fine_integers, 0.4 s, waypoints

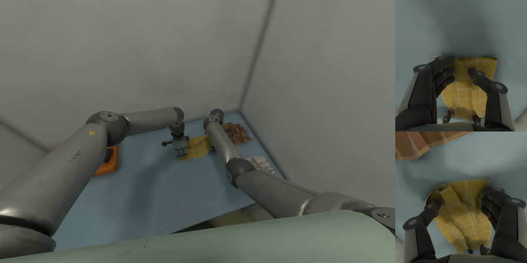R 629 -168 824, -3 1 -100, -100 -2 3, 80, tips 0 -49 145, 23 50 147, 0 48 146, -23 49 147. L 586 36 829, 0 -1 -100, 99 11 0, 23, tips 0 22 145, 23 -20 147, 0 -18 146, -23 -19 147. Base. Head -7 52. Camera 132 -9 1589, 61 -7 -79, -12 -99 0
62878,-16763,82356,22407,-21890,-420,7971,0,-4924,14540,2303,4982,14678,0,4817,14645,-2303,4896,14662,58586,3555,82948,20914,23355,-77,2271,0,2193,14474,2303,-1970,14658,0,-1847,14647,-2303,-1942,14662,0,0,0,-1195,9018

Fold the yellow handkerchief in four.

62755,-16796,82587,22414,-21889,-416,8527,0,-5258,14491,2303,5058,14672,0,4976,14683,-2303,5051,14713,58627,3519,83041,20920,23355,-92,1840,0,1803,14433,2303,-1862,14636,0,-1805,14579,-2303,-1849,14640,-5,13,1,-1166,9013
